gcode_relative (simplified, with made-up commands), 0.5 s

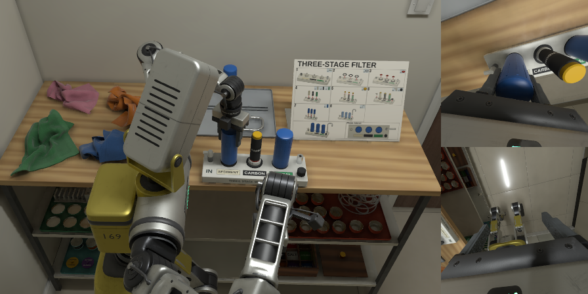R 310 -144 1112, 0 0 -100, 0 -100 0, 110. L 223 356 989, 0 0 -100, 87 -50 0, 56. Base. Camera 196 -675 1938, 0 72 -69, 100 1 1

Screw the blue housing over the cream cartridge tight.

T2 G91 G1 X0.2 Y-0.3 Z-0.3 A0.0 B0.0 C-59.3 S50.5
